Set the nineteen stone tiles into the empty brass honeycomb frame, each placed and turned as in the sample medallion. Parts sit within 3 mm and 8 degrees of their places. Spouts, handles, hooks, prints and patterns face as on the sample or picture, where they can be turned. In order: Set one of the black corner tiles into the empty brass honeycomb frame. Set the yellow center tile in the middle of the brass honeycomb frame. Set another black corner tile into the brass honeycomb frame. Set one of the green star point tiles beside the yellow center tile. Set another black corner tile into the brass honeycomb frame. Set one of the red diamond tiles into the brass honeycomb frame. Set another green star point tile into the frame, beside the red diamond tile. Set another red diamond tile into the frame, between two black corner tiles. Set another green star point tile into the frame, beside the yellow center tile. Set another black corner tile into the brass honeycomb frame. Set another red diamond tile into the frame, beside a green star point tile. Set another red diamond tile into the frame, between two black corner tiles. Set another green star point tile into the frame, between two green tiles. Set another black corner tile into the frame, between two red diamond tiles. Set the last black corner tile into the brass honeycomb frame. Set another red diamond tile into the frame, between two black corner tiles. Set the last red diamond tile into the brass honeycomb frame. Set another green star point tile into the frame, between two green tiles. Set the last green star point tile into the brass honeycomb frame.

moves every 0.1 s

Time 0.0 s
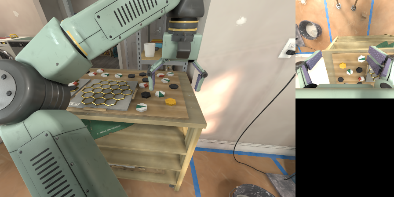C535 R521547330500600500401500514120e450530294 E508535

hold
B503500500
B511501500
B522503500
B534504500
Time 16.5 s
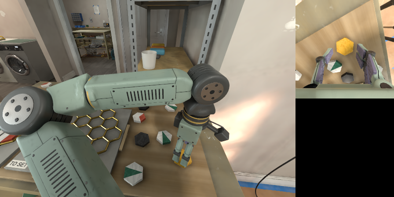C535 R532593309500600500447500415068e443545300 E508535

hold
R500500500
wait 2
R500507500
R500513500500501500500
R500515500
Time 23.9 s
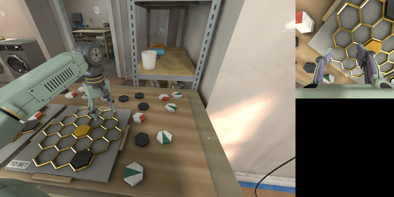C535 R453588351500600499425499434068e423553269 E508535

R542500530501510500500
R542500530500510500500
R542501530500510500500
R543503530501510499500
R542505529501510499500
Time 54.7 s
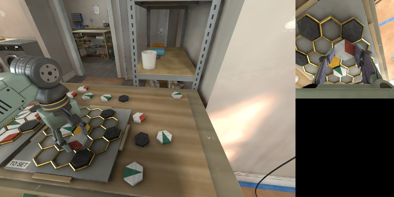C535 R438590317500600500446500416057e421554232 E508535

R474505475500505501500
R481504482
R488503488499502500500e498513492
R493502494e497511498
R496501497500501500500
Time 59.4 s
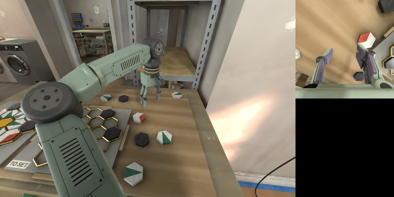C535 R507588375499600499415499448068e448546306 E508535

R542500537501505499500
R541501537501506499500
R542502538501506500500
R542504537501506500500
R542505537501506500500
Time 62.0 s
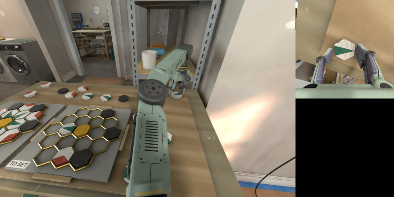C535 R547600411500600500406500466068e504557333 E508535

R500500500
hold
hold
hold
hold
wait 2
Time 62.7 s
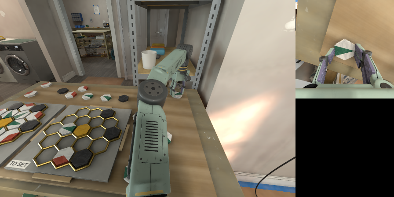C535 R547600411500600500406500467057e504557333 E508535

R500496500500500500492
R499492499500499500500
R495486496500495500500
R490482491500491500500
R481480484500488500500
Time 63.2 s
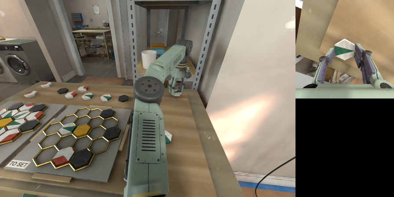C535 R544594408500600500409500458057e501554332 E508535

R473481478500485500500
R464485472500483499500
R459489467499483499500
R458494465499484499500
R458498465499483500500
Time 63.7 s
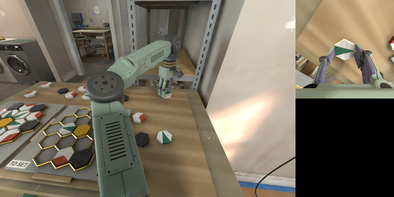C535 R524588392500600501426501433057e473546322 E508535

R457500465499483500500e450495472
R457500465498483500500e452502471
R457500465499483500500
R457500465499483500500
R457499465499483500500
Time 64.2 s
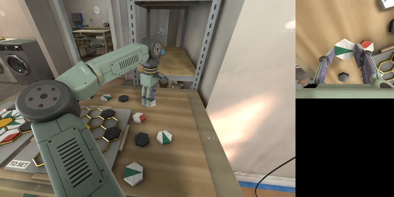C535 R501588373500600501451501413057e448545305 E508535

R458500466499483500500
R458500466499483500500e466511464
R458500466499484499500e468514464
R457500466499484499500e472508459
R458499466499483500500
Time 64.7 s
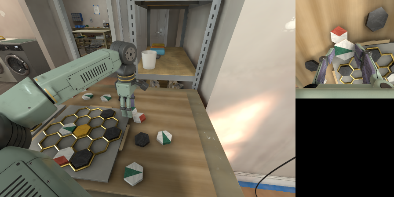C535 R481588356500600501477501403057e430547283 E508535

R458500465499483500500
R458500466499483500500
R456501466499483500500
R457502466499483500500
R457503465500483500500
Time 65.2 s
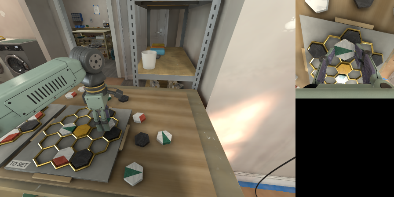C535 R456589335500600500512500401057e422550257 E508535

R458504466500483500500e498498450
R464505471499484500500e502495457
R471505476499484500500e503498467
R479504483500487501500
R487502489500491501500
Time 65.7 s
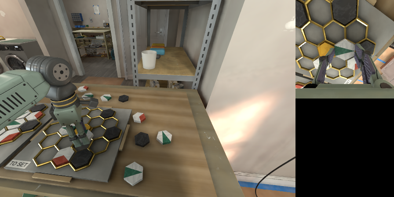C535 R440591322500600501538501407057e422550236 E508535

R493501494
R496501497499498500500
hold
hold
hold
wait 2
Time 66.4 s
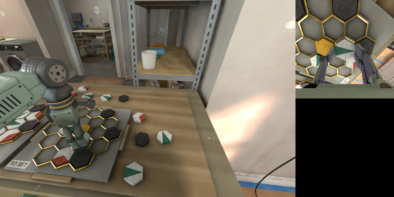C535 R439592320500600500541500409057e422550234 E508535

R499503500
R499507499
R499509499
R500508499
R500506500
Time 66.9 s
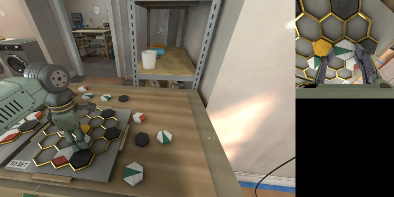C535 R439595320500600500541500409057e422551233 E508535

R500504500
R500502500
R500501500500500500510
R500501500500500500505
hold
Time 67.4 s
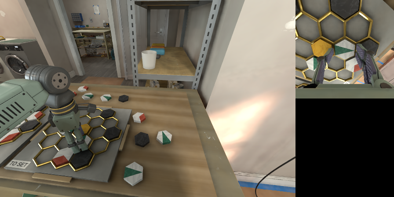C535 R439596320500600500541500409067e421552233 E508535

hold
hold
hold
hold
hold
hold
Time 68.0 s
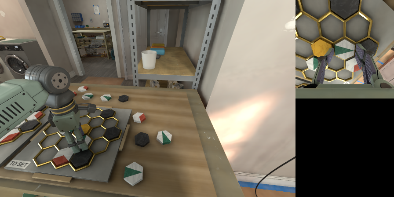C535 R439596320500600500541500409062e421552233 E508535

hold
R500498500
R501494500501501500500
R504490503501503500500
R510488507500506500506
R518488514500509501500
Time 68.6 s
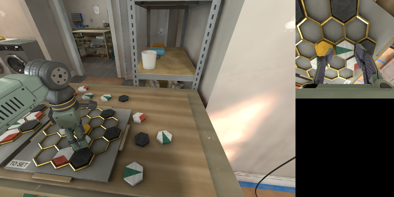C535 R441593322500600500537500407062e422550235 E508535

R526488520500511500500
R533490525500512500500e500496537
R538493528500512500500e501498543
R540497530500512500500e502502547
R541499530500512500500e504503546
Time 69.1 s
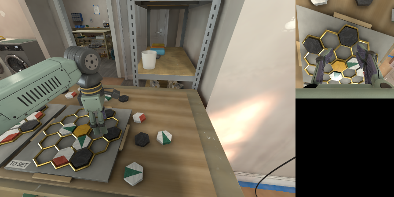C535 R456588334500600500518500402068e422549256 E508535

R540502529500512500500
R541503530500512500500
R540505530501512499500
R539507529501512499500
R535507526501512500500
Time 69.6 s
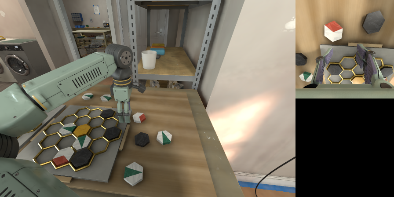C535 R480590351500600500493500400068e429548280 E508535

R528507521501512500500
R520505514501509499500
R513504509500506499500
R507502505500503500500
R503501503
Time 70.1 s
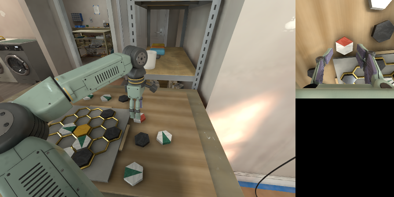C535 R490593359500600500478500402068e434550290 E508535

R501500501501501500500
hold
R500500500500500500500
hold
hold
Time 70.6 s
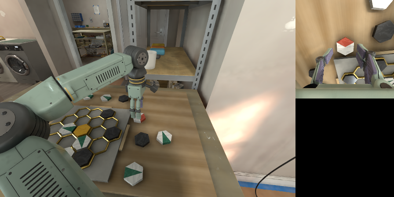C535 R490593359500600500478500403068e434550291 E508535

R500506499
R500513499500499500500
R500516499
R500514499
R500510500
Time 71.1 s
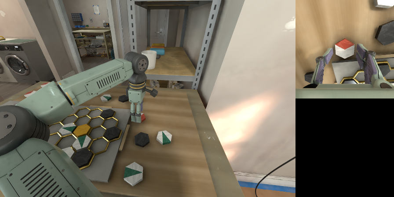C535 R490599359500600500479500402068e433552291 E508535

R500506500
hold
hold
R500500500500500500486
hold
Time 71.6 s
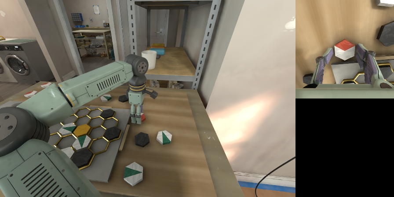C535 R490600359500600500479500402067e432553291 E508535

hold
hold
hold
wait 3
R500496500500500500492
R499491499
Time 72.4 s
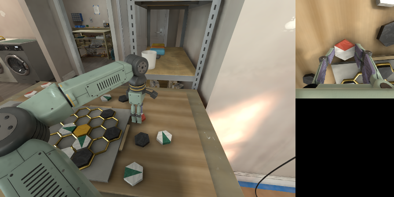C535 R490600359500600500479500402057e432553291 E508535

R496486496500502500500
R492482491500505500500
R485481483500507500500
R478482475500508500500
R472485469500509500500
